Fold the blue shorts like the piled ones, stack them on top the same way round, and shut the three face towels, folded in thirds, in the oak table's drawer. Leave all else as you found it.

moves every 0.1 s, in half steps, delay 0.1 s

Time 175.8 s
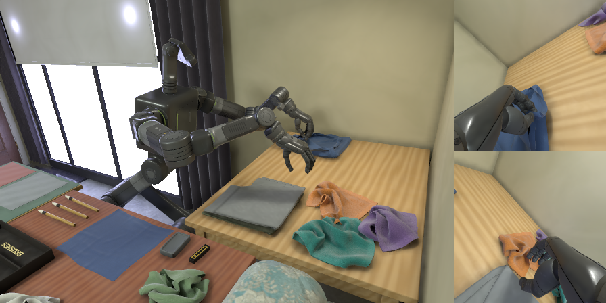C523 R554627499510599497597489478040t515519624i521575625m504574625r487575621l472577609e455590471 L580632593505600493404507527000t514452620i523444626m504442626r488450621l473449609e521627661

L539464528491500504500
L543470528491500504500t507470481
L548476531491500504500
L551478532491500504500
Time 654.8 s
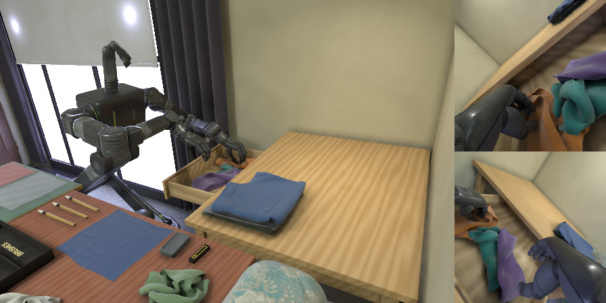C523 R456647576509600498597491478058t515510624i521583625m504583626r487584621l472586609e389597513 L500678625525596486416529546014t515467624i521439625m504439625r487438621l473436609e426645710

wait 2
L500500500t500504501i500497500m500497500r500497500l500497500
L503498497t500505501
L505498496t500508501i500495500m500495500r500495500l500495500
L505498496i500498500m500498500r500498500l500498500
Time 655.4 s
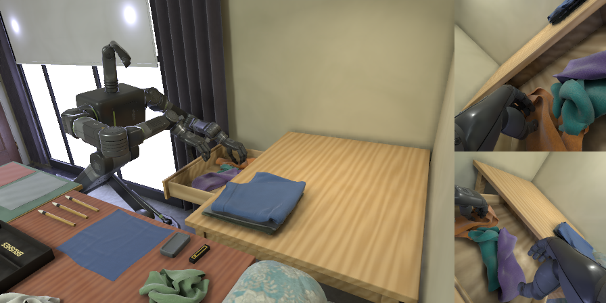C523 R456647576508600498597491478058t515510624i521583625m504583626r487584621l472586609e389597513 L501678624525596486416529546019t515470625i521436625m504436625r487435621l473434609e427645709

L505500496503500501500t500509500i500495500m500495500r500495500l500495500
L505500496503500503500t500506500i500498500m500498500r500499500l500498500
L505500496504500505500t500510499i500495500m500494500r500495500l500495500
L505500496503500507500t500508500i500498500m500497500r500498500l500498500
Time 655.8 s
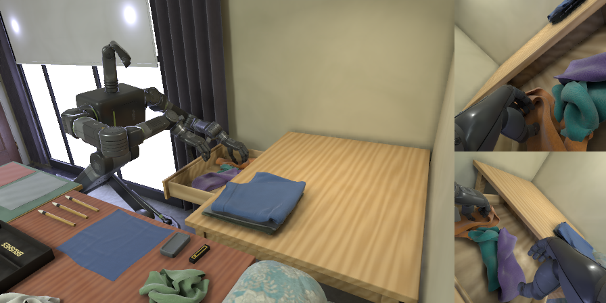C523 R456647576508600498597491478058t515510624i521583625m504583626r487584621l472586609e389597513 L502678624525596487416528546028t515475624i521432625m504432625r487431621l473429609e428645708

L505500496503500507500t500511500i500494500m500494500r500494500l500494500
L506500498503500507500i500496500l499496500
L503500497504500505500t501512500i500494500m500494500r500494500l499494500
L503500497504500505500t501509500i500497500m500497500r500497500l500497500
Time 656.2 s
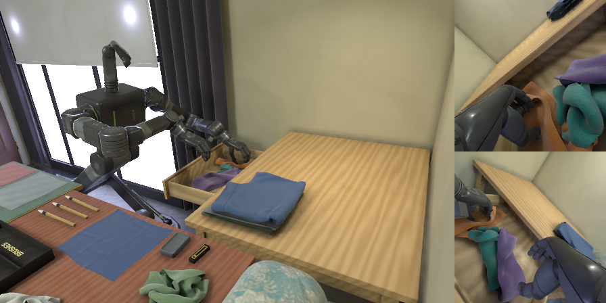C523 R456647576508600498597491478058t515510624i521583625m504583626r487584621l472586609e389597513 L503678623520597489414523546040t515482624i521427625m504426625r487426621l473424610e431644707

L503502497504500505500t500511500i500495500m500495500r500495500l500495500
L505500496
L505500496501500504500t500511500i500494500m500495500r500494500l500495500e513494495
L503500497501500504500t500508500i500496500r500497500
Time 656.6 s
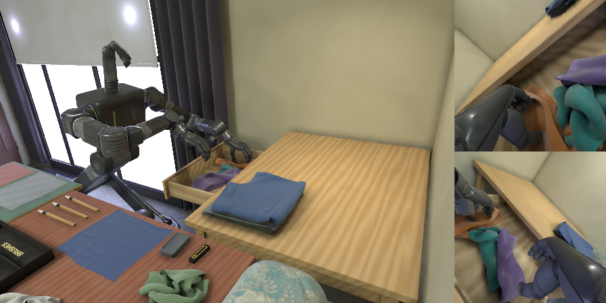C523 R456647576508600498597491478058t515510624i521583625m504583626r487584621l472586609e389598513 L504678622517598491414519547055t515490624i521421625m504420625r487420622l472418610e433643704

L504502499501500504500t500510500i500495500m500495500r500495500l500496500
L503502497503500503500i500496500m500496500r500496500l500496500
L505500496t500509499i500495500m500495500r500495500l501498500
L505500496501500502500t500508499i500496500m500496500r500495500l500497499
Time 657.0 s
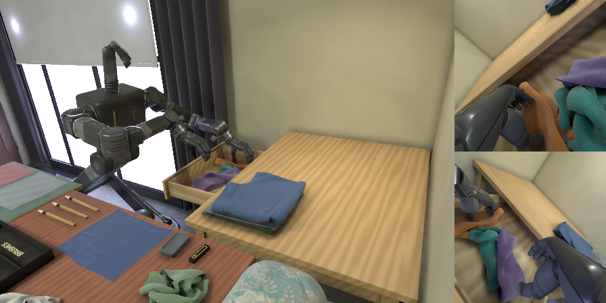C523 R456647576509600498597491478058t515510624i521583625m504583626r487584621l472586609e389598513 L505678622515599492413517547066t515496624i521416626m504416625r487415622l472413610e435643704

L503502497501500502500t500508499i500495500m500495500r500495500l500496499
L503500497501500502500t500507500i500495500m500495500r500495500l499494498
L503500497503500501500t500507500i500496500m500495500r500496500l500495498
L503500497501500502500i500496500m500496500r500496500l500496499
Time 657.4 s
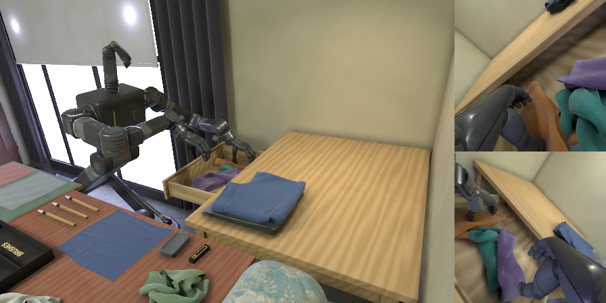C523 R456647576508600498597491478058t515510624i521583625m504583626r487584621l472586609e389598513 L507678621513599493413515547078t515503624i521410626m504410625r487409622l472408608e436643702

L503502497501500502500t501505499i500496500m500496500r500496500l500497499
L503500497501500502500t501505499i500495500m500495500r501495500l500497499
L505500496t501505499i500496500l500497498
L505500496503500501500t501504500i500497500m500497500r500497500l500497498
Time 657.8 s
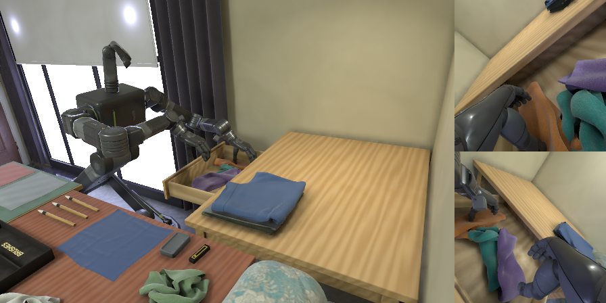C523 R456647576508600498597491478058t515510624i521583625m504583626r487584621l472586609e389598513 L508678621511599494413513547089t515508623i521404626m504404625r487404622l472404607e437643700

L505500496t501504500i500497500m500496500r500496500l500496498
L503498497i500497500l499495498
L503498497500500500500t501504498i500496499m500495500r500496500l499494497
L503498497t500502499m500497500r500497500
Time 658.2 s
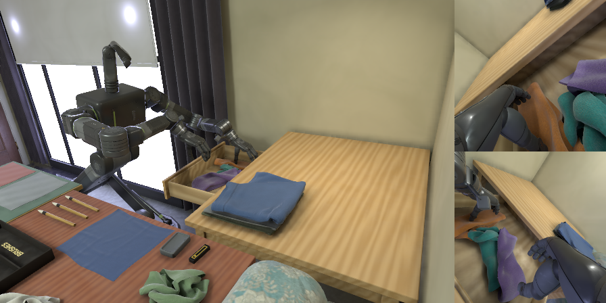C523 R456647576508600498597491478058t515510624i521583625m504583626r487584621l472586609e389598513 L509678620510599495413511547096t515512623i521399625m504399625r488398622l472400605e439643699

L505498496500500500500t500504498i500496499m500495500r500495500l500496498
L505498496500500500500
Lt501501500
L499498498500500500500t501498501
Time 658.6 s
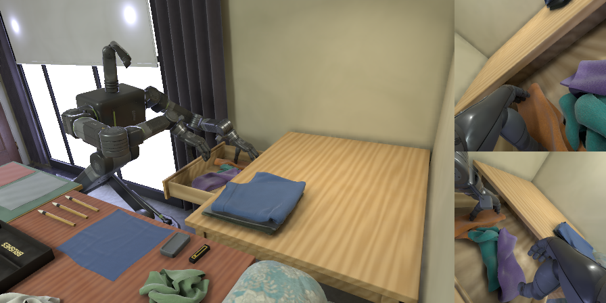C523 R456647576508600498597491478058t515510624i521583625m504583626r487584621l472586609e389598513 L510678619510599495413511548096t515516621i521394624m504394625r488393622l472396602e439643698

Lt501495501
Lt501494502
Lt501493502
Lt500493502
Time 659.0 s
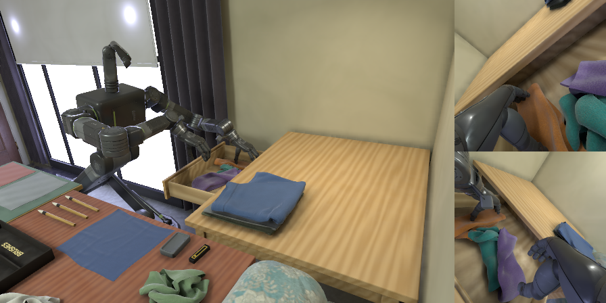C523 R456647576509600498597491478058t515510624i521583625m504583626r487584621l472586609e389598513 L510678619509599495413510548096t516514622i521394624m504393625r488393622l472396602e439643697

Lt500493502
Lt500495501
L500498500t500498500
Lt500500499
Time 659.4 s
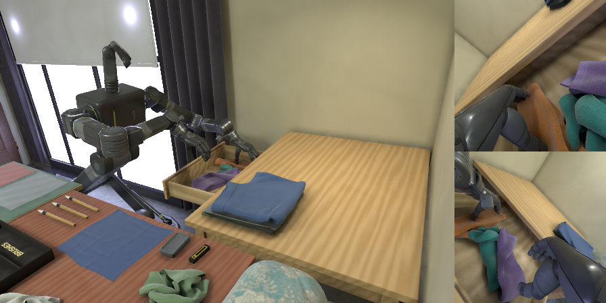C523 R456647576508600498597491478058t515510624i521583625m504583626r487584621l472586609e389598513 L510678619509599495413510548096t516508624i521394624m504393625r488393622l472396602e439643697

hold
hold
Lt500499501
hold
Lt500499500
